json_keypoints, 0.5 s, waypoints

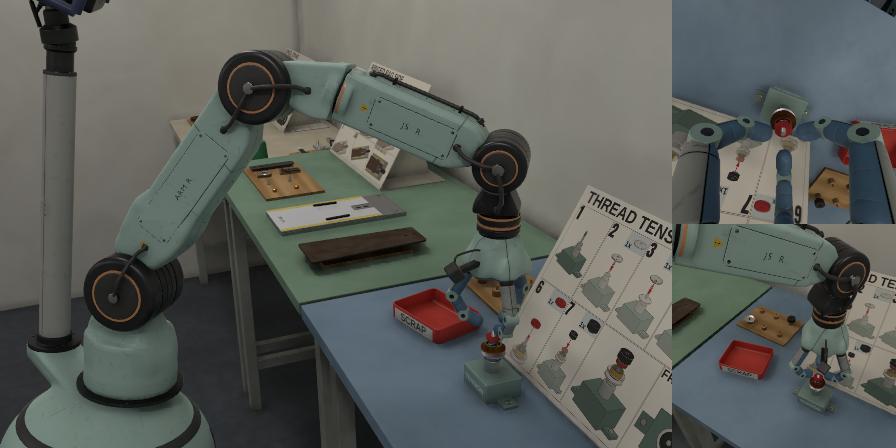R 328 -411 105, -1 1 -100, 47 88 0, 29, tips 0 -22 132, 20 12 133, -19 11 133. Base. Camera -444 -1064 661, 56 74 -36, 79 -62 -5
{"arm": {"points": [329.9, -411.7, 224.9, 316.6, -432.5, 104.9, 339.9, -389.2, 104.9], "thumb": [0.0, -22.5, 132.4], "index": [19.8, 11.5, 132.7], "middle": [-19.4, 11.2, 132.8]}, "base": [0.0, 0.0, 0.000]}

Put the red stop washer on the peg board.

{"arm": {"points": [329.6, -411.5, 207.1, 316.3, -432.4, 87.1, 339.7, -388.9, 87.1], "thumb": [0.0, -22.4, 132.4], "index": [19.8, 11.4, 132.8], "middle": [-19.6, 11.3, 132.9]}, "base": [-0.1, 0.1, 0.000]}
